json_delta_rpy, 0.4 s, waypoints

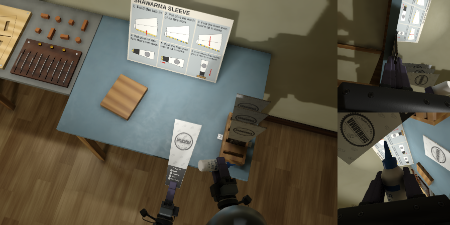R 429 -116 965, 98 12 -18, -21 30 -93, 39. L 383 42 782, 96 -27 0, 0 0 100, 4. Base. Camera 205 60 2091, 35 -1 -94, -3 -100 0

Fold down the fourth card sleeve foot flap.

{"right": {"position": {"x": -12.4, "y": -89.7, "z": -10.0}, "rotation": {"roll": -8.8, "pitch": 4.1, "yaw": -5.1}, "grip": 0.01}, "left": {"position": {"x": 0.0, "y": 0.6, "z": 0.0}, "rotation": {"roll": -0.4, "pitch": -0.3, "yaw": -0.1}, "grip": 0.00}, "base": {"forward": 0.0, "left": -0.4, "turn_left": 0.0}}
